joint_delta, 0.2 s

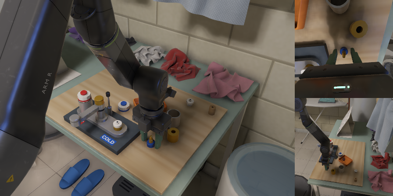R joints -15 53 94 0 33 11, 530 59 31, 0 0 -100, 7 -100 0, 43. Torso joints 484. Base. Camera 119 -284 619, 59 52 -61, 66 -75 1

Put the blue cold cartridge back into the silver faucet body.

R500505500500494500500 B500500500
